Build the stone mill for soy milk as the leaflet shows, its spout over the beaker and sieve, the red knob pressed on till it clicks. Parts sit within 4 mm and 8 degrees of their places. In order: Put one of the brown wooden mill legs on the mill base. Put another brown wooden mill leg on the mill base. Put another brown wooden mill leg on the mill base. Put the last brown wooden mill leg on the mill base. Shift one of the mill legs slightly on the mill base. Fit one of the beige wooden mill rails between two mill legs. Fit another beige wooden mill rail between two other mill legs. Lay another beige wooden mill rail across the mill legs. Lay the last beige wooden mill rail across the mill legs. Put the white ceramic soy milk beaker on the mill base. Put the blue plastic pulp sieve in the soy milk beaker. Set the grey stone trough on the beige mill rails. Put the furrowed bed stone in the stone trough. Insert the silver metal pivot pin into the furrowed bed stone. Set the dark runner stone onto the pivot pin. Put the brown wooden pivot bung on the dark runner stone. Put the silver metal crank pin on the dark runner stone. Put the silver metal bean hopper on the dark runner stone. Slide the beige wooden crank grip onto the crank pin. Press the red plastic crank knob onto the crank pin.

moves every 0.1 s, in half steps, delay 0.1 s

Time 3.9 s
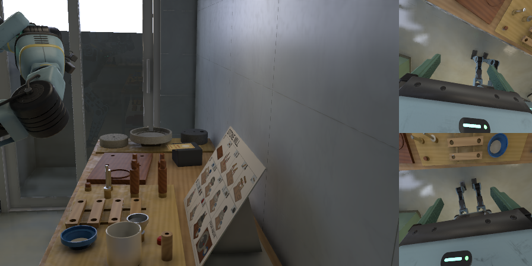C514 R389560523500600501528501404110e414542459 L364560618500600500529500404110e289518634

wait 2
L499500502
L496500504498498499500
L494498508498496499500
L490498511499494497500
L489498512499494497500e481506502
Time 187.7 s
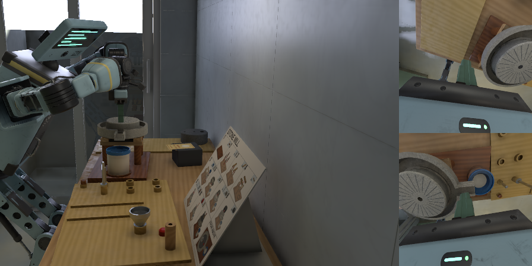C514 R425586627500600502517502402000e389552564 L409581702500600502524502403000e387528771

R479534404498524501500 L471486596501506502500e453504591
R481546410498520501500 L472486598
R483556418498518499500 L470486599500504500500
R483564420498518501500 L470488599500506500500
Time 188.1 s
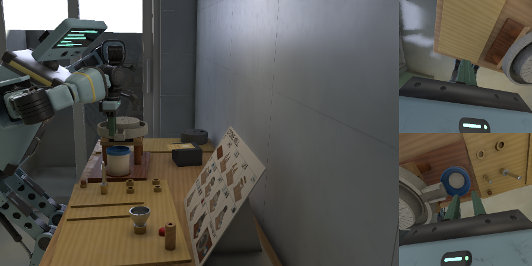C514 R421595607500600502501502400028e374558551 L403578723500600501521501402000e377529791

R482564422498518501500 L472488598501506502500
R486560429498518501500 L472486598501506502500e432524572
R489554443498516501500 L472486598501506502500e427524567
R491542465500510500500 L472486598500506500500e427532561
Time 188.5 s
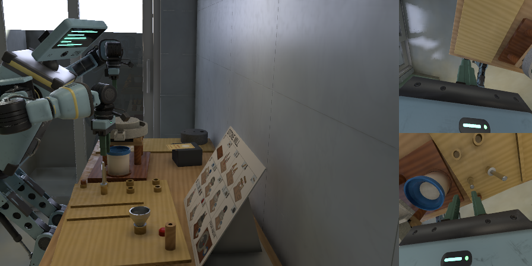C514 R417608591500600500487500401028e359564543 L397575745500600501516500401000e363534809

R496530485 L473488596500506500500e427532552
R499514496 L476488589
R500504500 L479490578501504502500
L486492555
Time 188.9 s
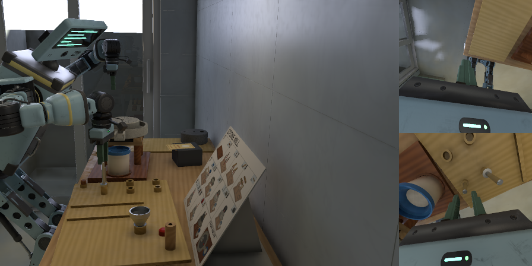C514 R416614588500600501485501401028e355566542 L391573764500600500512500401000e347541820

L492496533
L496498516502502499500
hold
hold
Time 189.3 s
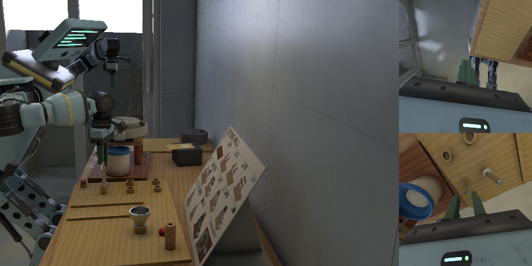C514 R416614588500600501485501401028e355566542 L389572771500600500510500401000e341545824

hold
R504510499498500501500
R506522498
R504538499
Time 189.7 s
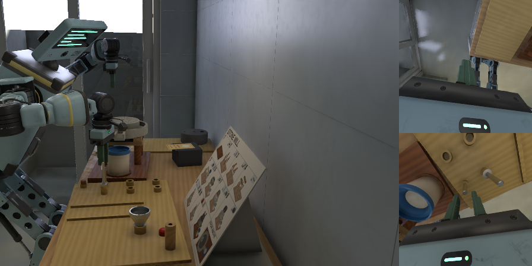C514 R417615588500600500485500401028e355566542 L389572771500600500511500401000e341545824

R502546499
R500542500
R500530500
hold
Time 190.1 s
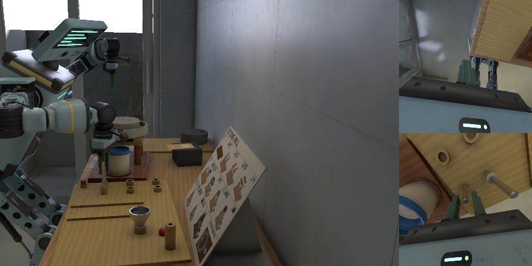C514 R417624587500600500484500401028e356568542 L389572771500600500511500401000e341545824

R500504500
hold
R500500500500500500472
hold
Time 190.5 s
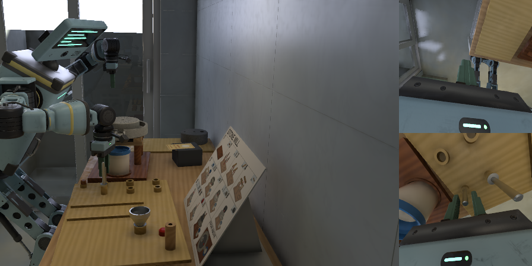C514 R417625587500600500484500401027e356568542 L389572771500600500511500401000e341545824

hold
hold
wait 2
R500490500
R500478500
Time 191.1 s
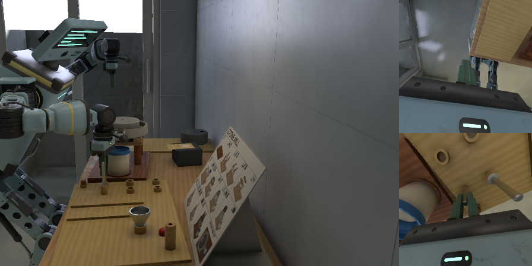C514 R417625587500600500484500401011e356568542 L389572771500600500511500401000e341545824

R500462500
R500448500
R502432499
R502416499
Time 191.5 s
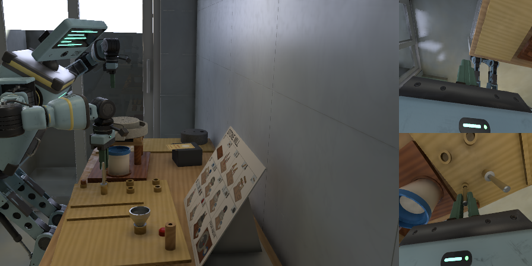C514 R417617587500600500484500401011e355567542 L389572771500600500511500401000e341545824

R500408500
R500404500e519476508 Le500500500
R502404501e521474509
R502404501e526474512
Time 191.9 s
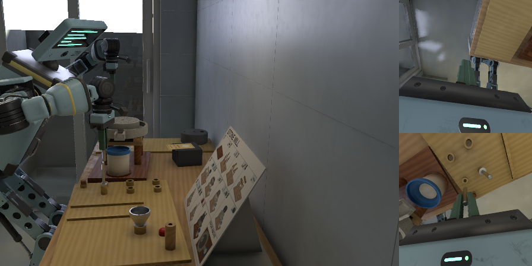C514 R417598587500600500485500401011e358563543 L389572771500600500511500401000e341545824

R500416500e524474512
R502426499e520472511
R502448499e513474509
R500468500e503478505
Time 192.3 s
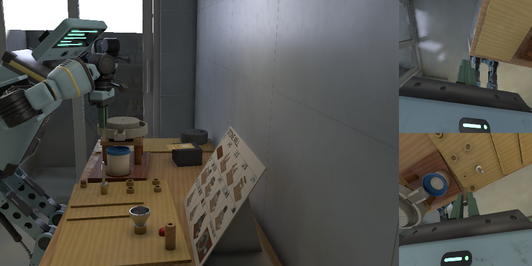C514 R417579588500600500485500401011e363558545 L389572771500600500511500401000e341545824

R500486500
hold
hold
R500500500
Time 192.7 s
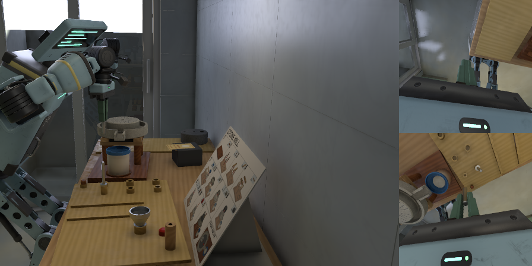C514 R417575588500600500485500401011e363555546 L389572771500600500511500401000e341545824

hold
B500504500
B500510500
B501517500
R499498504498500501500 B501524501
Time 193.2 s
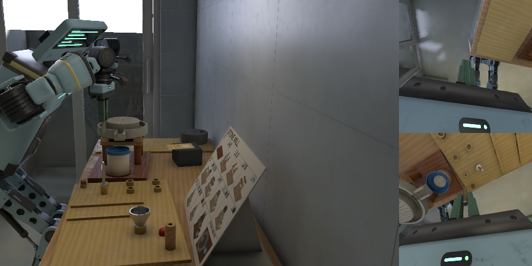C514 R417575590500600500485500401011e363555547 L389572773500600501511501401000e341545826

B501529501
L501500502 B501532501
B501533501
B501533501
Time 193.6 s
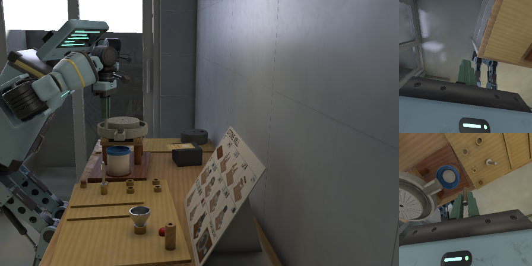C514 R416575603500600500485500401011e362555559 L387572786500600500511500401000e340545837

B501532501
B500529501
B500523500
B500517500
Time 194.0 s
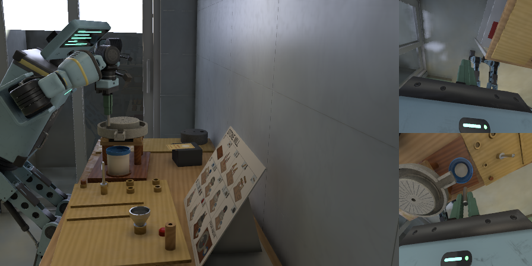C514 R415575617500600499485499401011e362555573 L386572800500600500511500401000e338545851

B501510500
hold
hold
hold
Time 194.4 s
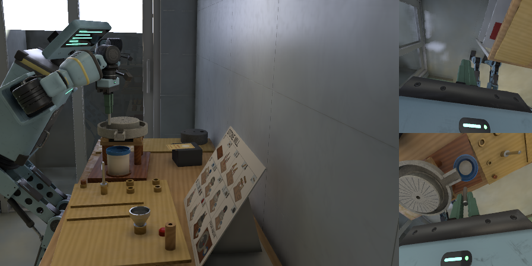C514 R415575621500600499485499401011e361555578 L386572804500600500511500401000e338545856

hold
hold
hold
hold
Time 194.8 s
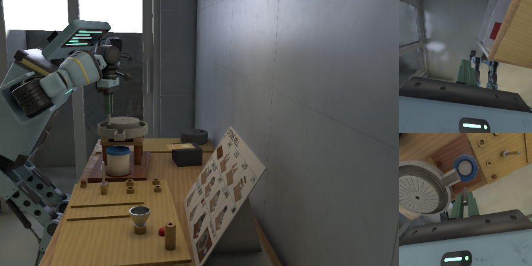C514 R415575620500600500485500401011e361555578 L386572804500600500511500401000e338545856

R501498512500502500500
R504496530500506500500
R509492558500512500500
R514488579500516500500
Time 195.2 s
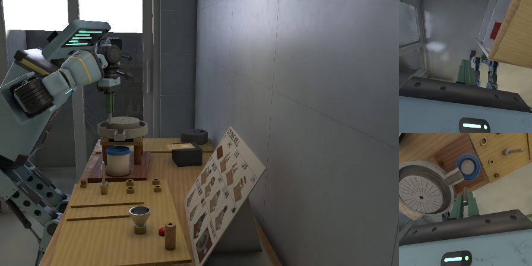C514 R416575625500600500482499402011e363554579 L386572803500600500511500401000e338545856

R515488591500518500500
R515492597502518500500e555464544
R515496597502518500500e551464547
R514498595502518500500
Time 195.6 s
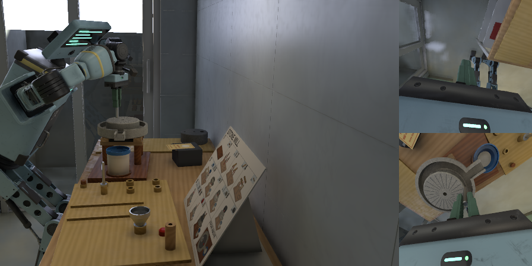C514 R419573645499600500469500405011e374548587 L386572803500600500511500401000e338545856

R514502577502514500500
R509506551502510500500
R505514526
R501518510
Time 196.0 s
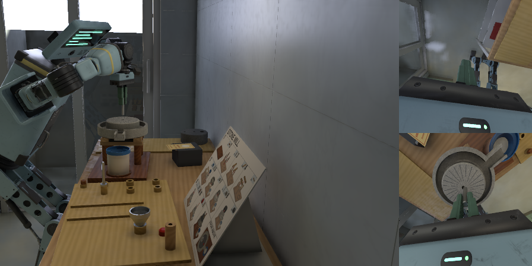C514 R421573659500600501460500408011e384543596 L386572804500600500511500401000e338545856

R499514502
hold
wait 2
R500502500
R500504500
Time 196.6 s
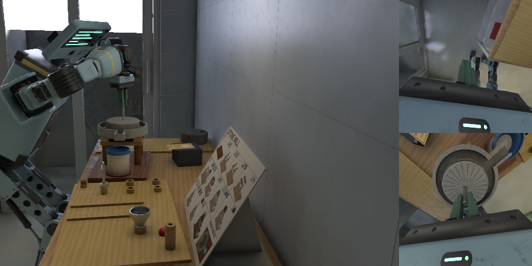C514 R421576660500600501460501408011e384544596 L386572804500600500511500401000e338545856

R498508500
R499510502500500498500
R499510502
R498510500
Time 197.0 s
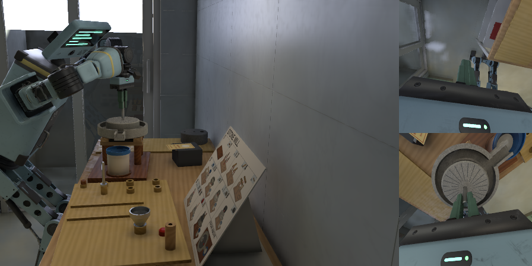C514 R421577660500600501460501408011e384544596 L386572803500600500511500401000e338545856

R498510500
R500510500
R500512500
R500512500
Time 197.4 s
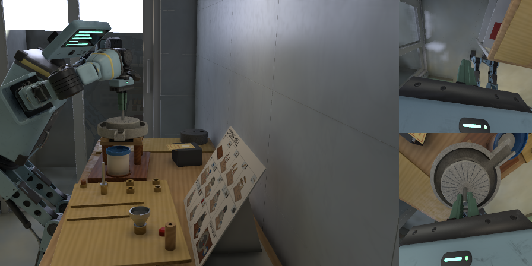C514 R421580660500600501460501408011e384545596 L386572803500600500511500401000e338545856

R500510500
R500510500
R500510500
R500510500e497500497
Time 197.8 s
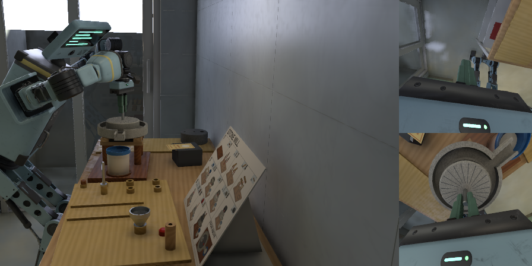C514 R421582660500600501460501408011e384547595 L386572804500600500511500401000e338545856

R500510500e497500497
R500510500e497500497
R500512500
R500510500
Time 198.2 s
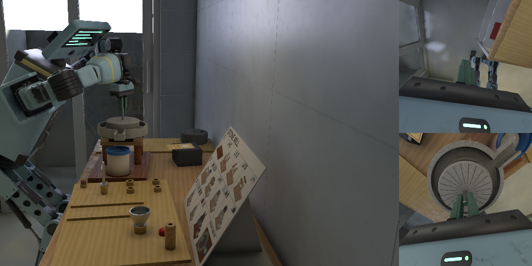C514 R421585660500600501460501408011e384547595 L386572803500600500511500401000e338545856

R500510500
R500510500
R500512500
R500510500
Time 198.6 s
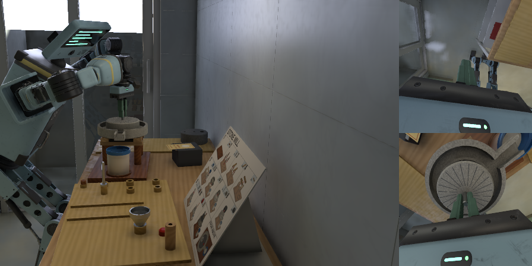C514 R421587660500600501460501408011e384548594 L386572803500600500511500401000e338545856

R498510500
R498510500
hold
hold
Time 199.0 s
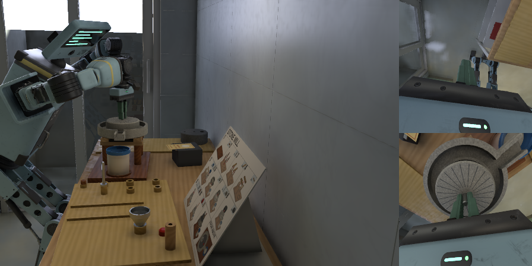C514 R421589660501600501460501408011e384549594 L386572804500600500511500401000e338545856

hold
R500500500500500500500
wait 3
R500500500500500500517
hold
hold
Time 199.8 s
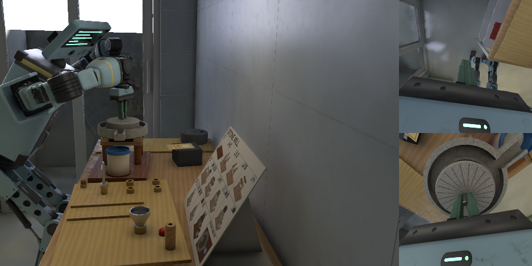C514 R421589660501600501460501408015e384549594 L386572804500600500511500401000e338545856

hold
hold
hold
hold
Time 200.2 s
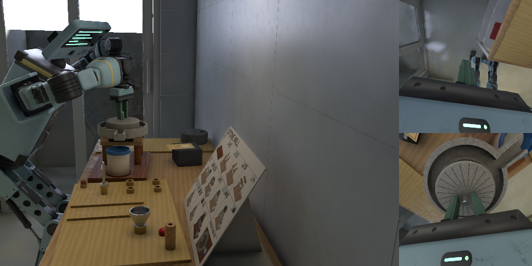C514 R421589660501600501460501408028e384549594 L386572804500600500511500401000e338545856

L500496500
R500492500e508522500 L500484498e515508500
R500472500e516530504 L500468498500500498500e527510499
R502454500e515516509 L500454500e526498497
